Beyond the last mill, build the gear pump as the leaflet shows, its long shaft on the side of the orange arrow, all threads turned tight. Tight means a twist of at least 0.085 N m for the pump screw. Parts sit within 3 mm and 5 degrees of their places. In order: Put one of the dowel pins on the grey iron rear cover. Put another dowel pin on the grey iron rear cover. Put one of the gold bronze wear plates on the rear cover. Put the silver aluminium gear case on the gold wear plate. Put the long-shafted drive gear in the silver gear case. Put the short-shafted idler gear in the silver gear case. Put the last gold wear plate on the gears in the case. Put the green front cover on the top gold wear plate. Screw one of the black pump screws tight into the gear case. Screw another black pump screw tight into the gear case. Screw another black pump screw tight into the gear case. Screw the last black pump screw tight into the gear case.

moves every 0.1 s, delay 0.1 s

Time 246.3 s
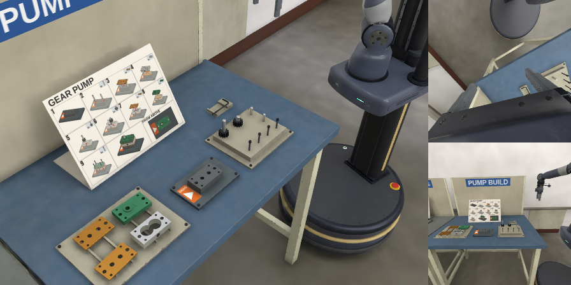C542 R549703652500600500557500418110e630624637

hold
B499503497
B496509490
B493518481
B489528472
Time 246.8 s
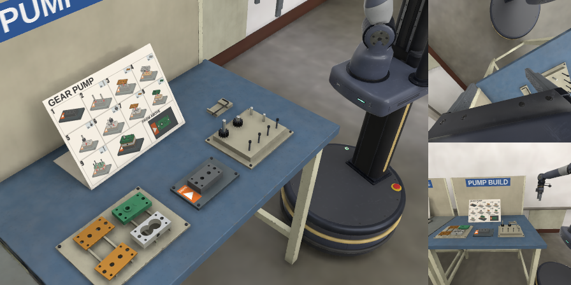C542 R552704653500600500555500416110e631624637

B486537463
R502499499 B483544455
B481550448
B480556443
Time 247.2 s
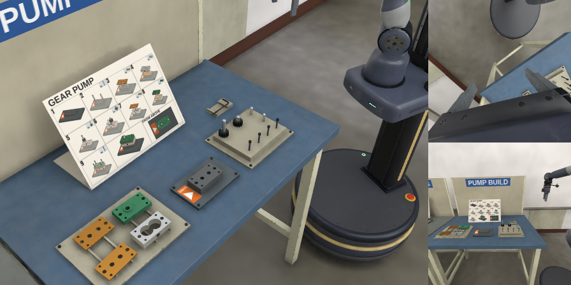C542 R571703656500600500543500410110e648624628

B479561437
B478564435
B477565434
B477565433
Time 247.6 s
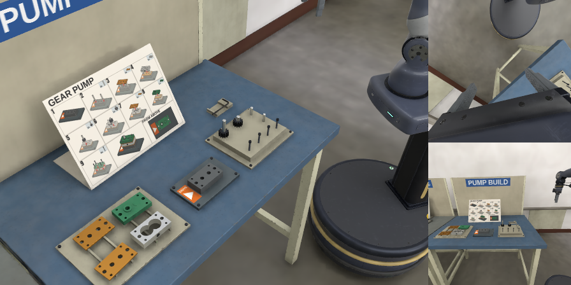C542 R595703656500600500527500404110e663624618

B478563435
B479560438
B480556442
B482550449
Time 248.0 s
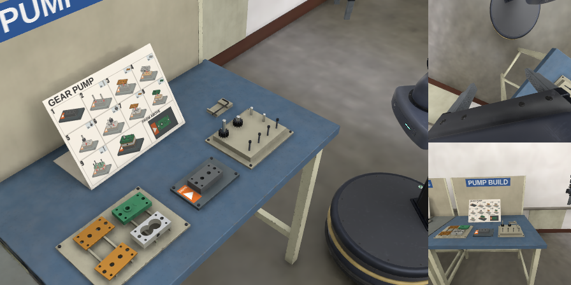C542 R624703649499600500506500400110e685624595

B483544456
B486535464
B490525473
B493517481
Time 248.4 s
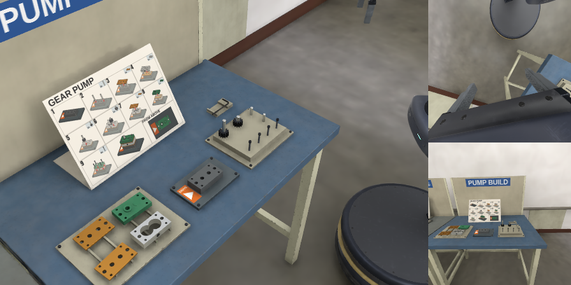C542 R638703644499600500496500400110e692624585

B497508491
B500504497
B503506498
B505511495
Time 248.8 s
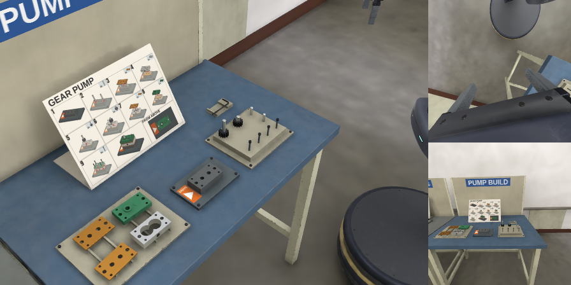C542 R640703643499600500493500400110e693624581

B507517492
B508522489
B511527487
B513531485
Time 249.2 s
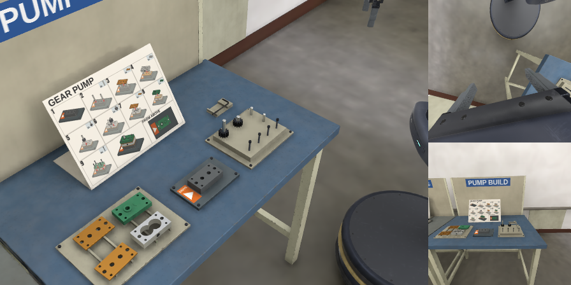C542 R639703636499600500490500401110e690624573

B515536482
B517541479
B518544478
B520548476
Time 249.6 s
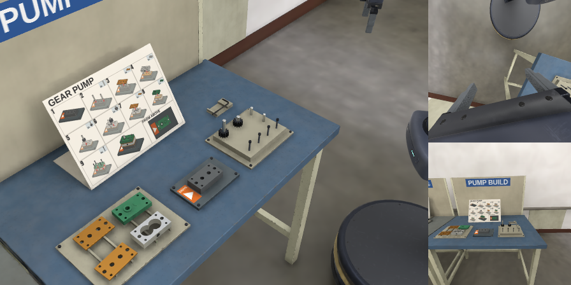C542 R634703624500600500484500401110e682624558

B522552474
B524556472
B524557471
B525560470
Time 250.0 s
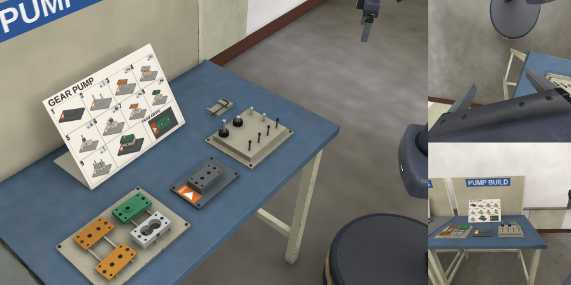C542 R628703610500600500477500403110e673624544

B526562469
B528566467
B529567467
B529568466
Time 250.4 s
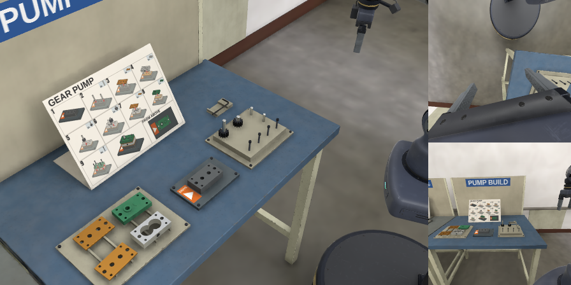C542 R618703591499600500466500406110e652624517

B529568466
B529568466
B530569465
B530568466
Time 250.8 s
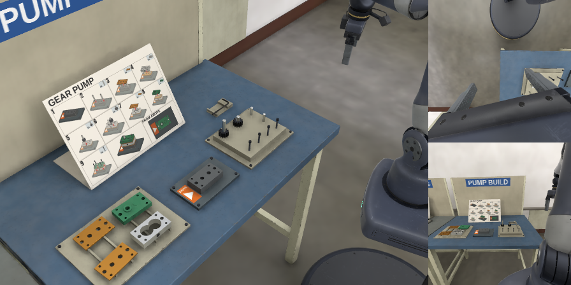C542 R606703573500600500457500410110e633624496

B529568466
B528566467
B527564468
B527562469
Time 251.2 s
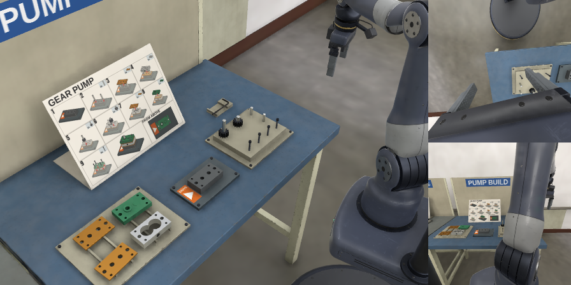C542 R594703558500600500449500414110e617624482

B526560470
B524557471
B522553473
B521551474
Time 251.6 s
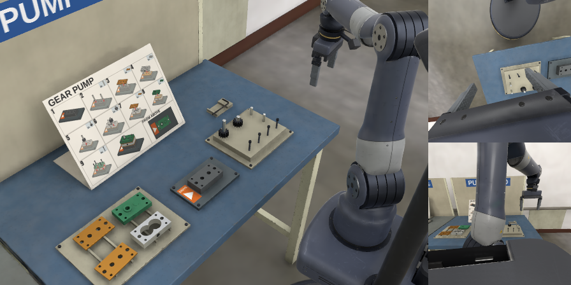C542 R580703544500600500441500420110e592624464

B520548476
B518543479
B516539481
B514535483
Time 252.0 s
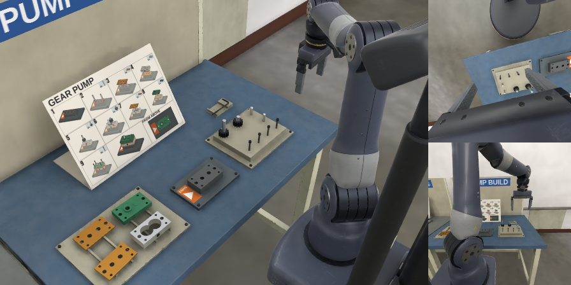C542 R569703535500600500435500424110e576624454

B512530485
B511525487
B509520490
B506515493
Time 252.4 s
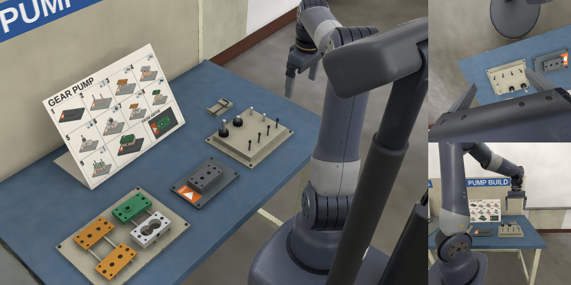C542 R562703531500600500432500426110e566624449

B503510495
hold
hold
hold
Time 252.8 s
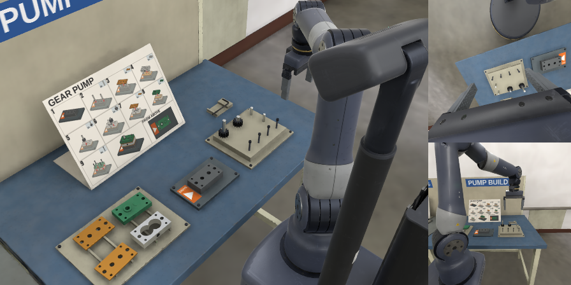C542 R561703529500600500432500427110e564624448

hold
hold
R498493505500494500460
R495488512500487500460
R488491526500479500460
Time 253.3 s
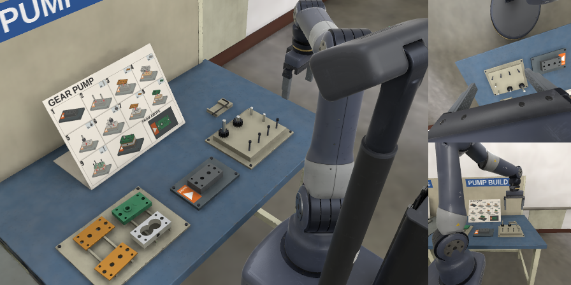C542 R561702530500600500434500425104e564624449

R483496539500471500460
R480499546500467500460
R479500548500466500460
R479501548500466500460
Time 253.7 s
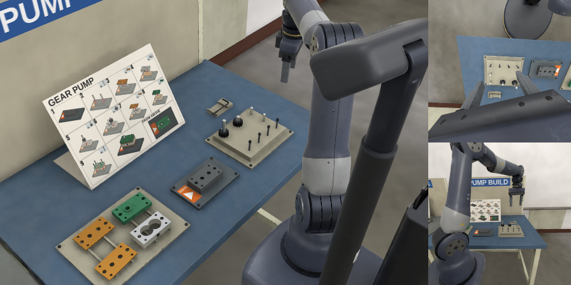C542 R554699545500600500469500405068e562629463

R480503546500466501467
R484512537500469501500
R489522525501475500500
R494529512501481500500
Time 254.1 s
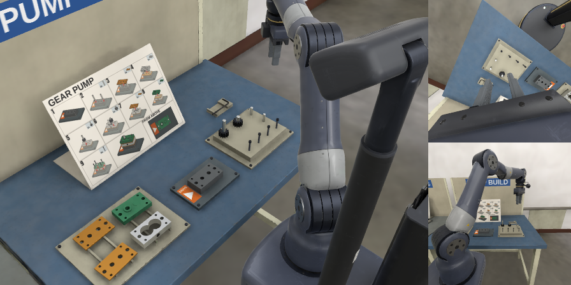C542 R546702565500600499518499402032e557640482

R499533503501486501500
R501535499501488501500
R501535499500488500500
R500534499500488500500
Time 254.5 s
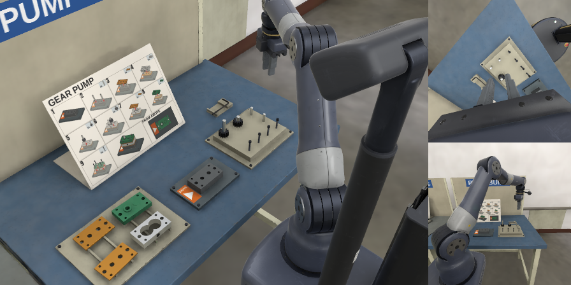C542 R545718568499600500543500410026e556644487

R500535499501489500500
R501535499501489500500
R501535499500488500500
R500535499500488500500
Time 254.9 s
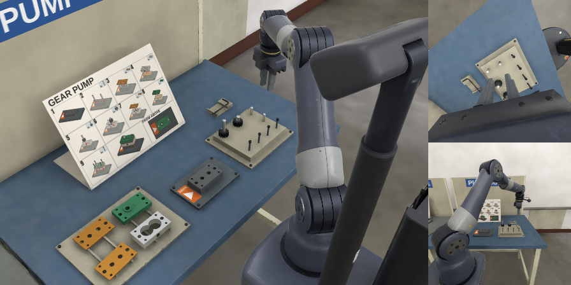C542 R544731568500600500557500418026e556646489

R500533499500489500500
R500527499500491500500
R501520499500493500500
R501511498
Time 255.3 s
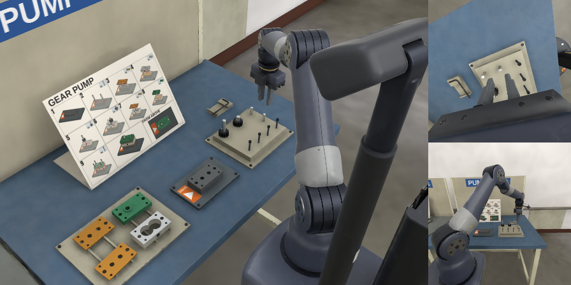C542 R544747568500600499570500429026e555651494

hold
R500499499
hold
hold
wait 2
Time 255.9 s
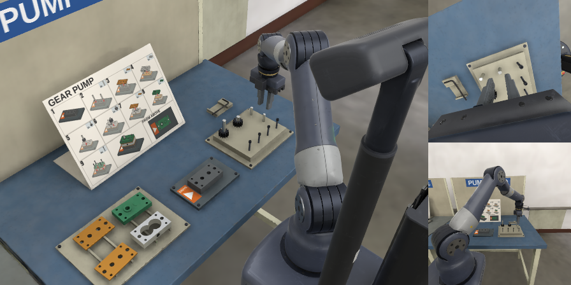C542 R545749568500600499571500430026e555651495

R500498499
hold
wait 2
R501506499
R501513499
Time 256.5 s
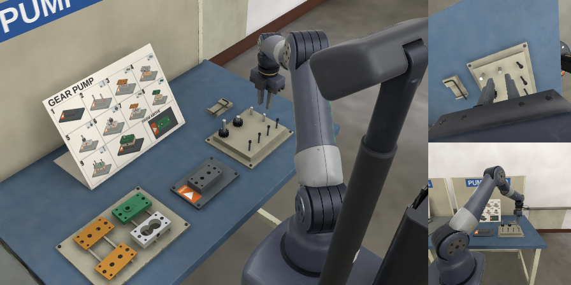C542 R544748568500600499571500430026e555651494

R502518498
R501520498
R501521499
R500519499
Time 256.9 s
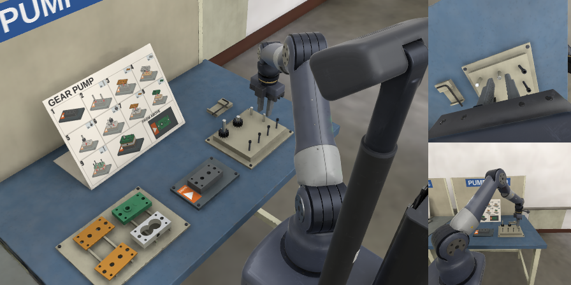C542 R545758568500600499571499430026e555655498

R500514499
R500507499
R500503499
hold
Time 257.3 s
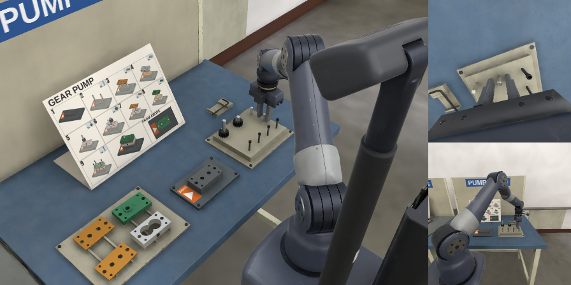C542 R545762568500600499571500430026e555657499

hold
R501499500501500500474
hold
hold
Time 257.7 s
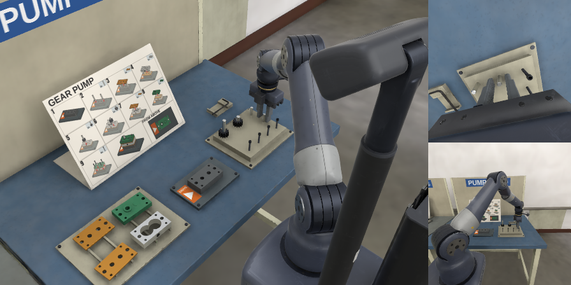C542 R545762568500600500571500430017e555656499

hold
hold
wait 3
R500492499
R500485499
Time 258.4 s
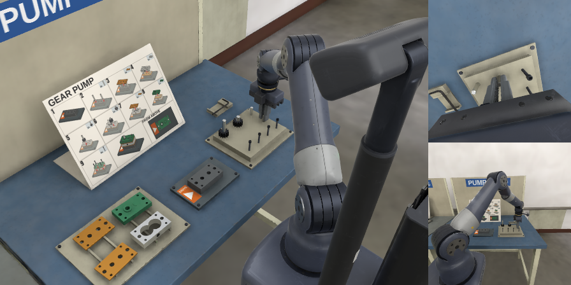C542 R545762568500600500571500430008e555656499

R500479498
R498476496
R490476486
R482479474
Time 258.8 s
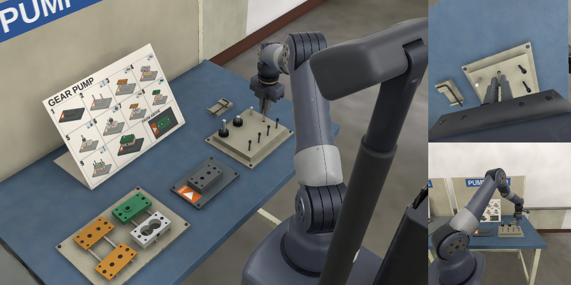C542 R545755567500600500571500430008e555653496

R476487465
R473495461
R471499459
R471499459
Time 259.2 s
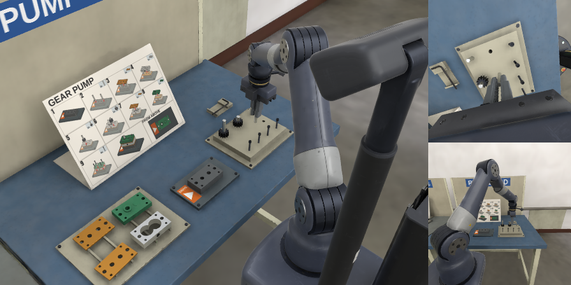C542 R533749552500600500571500430008e550642483

R472499459
R472500459
R471500459
R471499459
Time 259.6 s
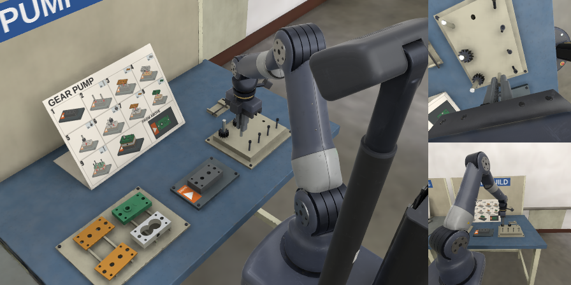C542 R521749534500600500571500430008e545636473

R471499459
R472499459
R474501462
R477503466
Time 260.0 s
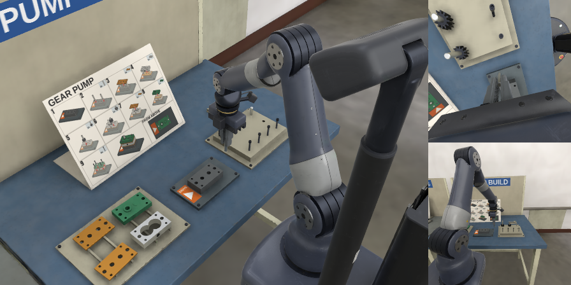C542 R509749519500600500571500430008e541633466

R484507477
R492510488
R498507496
R500502499
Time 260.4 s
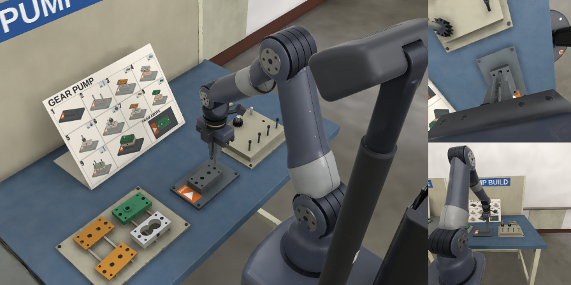C542 R502753508500600500571500430008e538633463

hold
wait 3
R501500501
hold
hold
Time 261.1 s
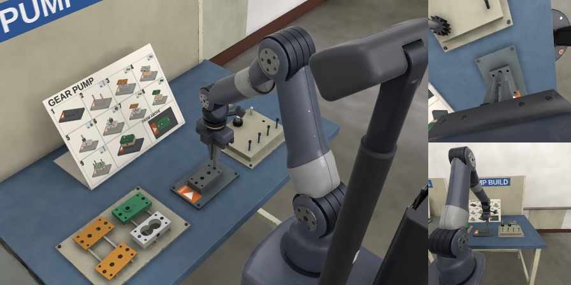C542 R502753508500600500571500430008e537633463

hold
R501504499
R501508498
R501510499
R501509500
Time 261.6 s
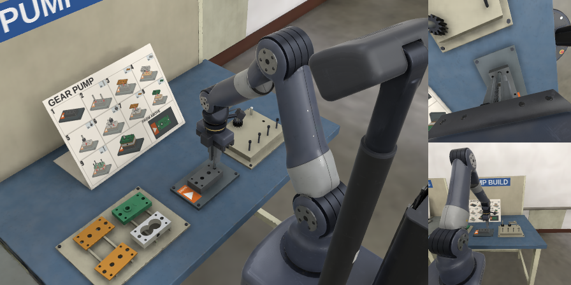C542 R502756508500600500571500430008e536634464

R501509500
R501508500
hold
R501501499
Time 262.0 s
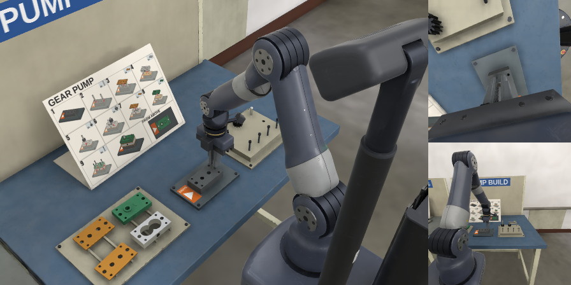C542 R502759508500600500571500430008e535635466

hold
hold
R500500500500500500512
hold
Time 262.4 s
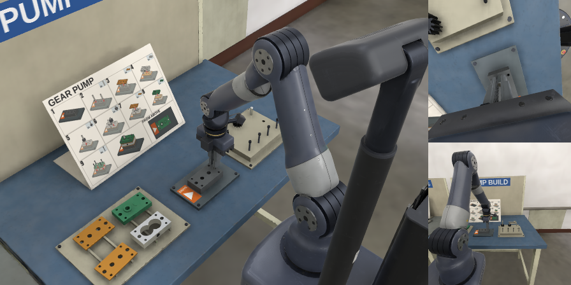C542 R502759508500600500571500430008e535635466

hold
hold
R501495500
R501486500
